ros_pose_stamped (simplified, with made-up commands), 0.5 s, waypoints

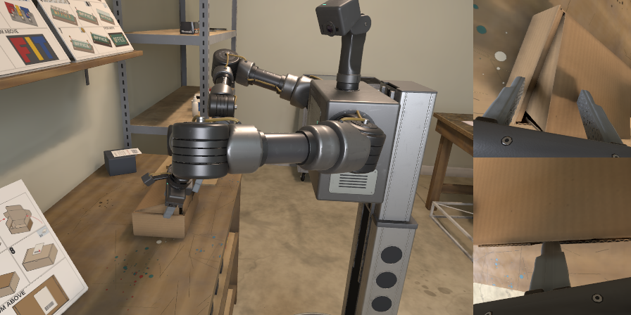R 489 -27 917, 33 37 -87, 10 -93 -35, 0. L 548 109 927, 36 -43 -82, 15 -85 51, 65. Base. Camera 292 1072 1437, 6 -94 -35, -100 -7 3
right_pose: {position: {x: 0.4890, y: -0.0271, z: 0.9166}, orientation: {x: -0.967, y: -0.020, z: -0.174, w: 0.186}}
right_gripper: {position: 0.0000}
left_pose: {position: {x: 0.5484, y: 0.1091, z: 0.9271}, orientation: {x: 0.947, y: 0.123, z: 0.159, w: 0.250}}
left_gripper: {position: 0.0653}
base: {forward: 0.0000, left: 0.0000, turn_left: 0.000}

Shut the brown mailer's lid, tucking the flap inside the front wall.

right_pose: {position: {x: 0.4849, y: -0.1081, z: 0.9699}, orientation: {x: -0.954, y: 0.056, z: -0.195, w: 0.220}}
right_gripper: {position: 0.0380}
left_pose: {position: {x: 0.5450, y: 0.1107, z: 0.8988}, orientation: {x: 0.946, y: 0.061, z: 0.166, w: 0.271}}
left_gripper: {position: 0.0650}
